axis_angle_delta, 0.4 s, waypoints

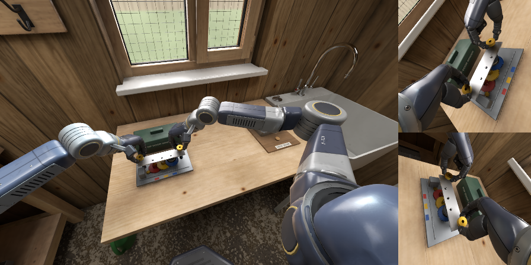R 507 -70 90, 0 0 -100, 67 74 0, 18, tips 14 30 124, 24 64 125, 6 61 125, -10 43 56, -22 42 51. L 505 97 89, 0 0 -100, -83 56 0, 18, tips 14 -30 124, 24 -63 126, 6 -62 125, -10 -43 56, -22 -42 51. Base. Head -18 43. Camera 112 -25 545, 69 -23 -69, -31 -95 0

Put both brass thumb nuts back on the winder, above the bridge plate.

right position: 0.1 0.0 -0.1; rotation: -0.01 0.01 -1.00 38.0; gripper: 0.2; thumb: 0.5 2.5 -0.9; index: -0.2 -1.4 -0.5; middle: 0.0 -1.0 -0.4; ring: 0.0 0.0 0.0; little: 0.1 -0.1 0.0
left position: -0.1 0.0 0.0; rotation: 0.00 0.00 -1.00 38.1; gripper: 0.3; thumb: 0.4 -2.5 -0.9; index: -0.2 1.6 -0.6; middle: 0.0 1.0 -0.4; ring: 0.0 0.1 0.0; little: 0.1 0.1 0.1
base: 0.0 0.0 0.0
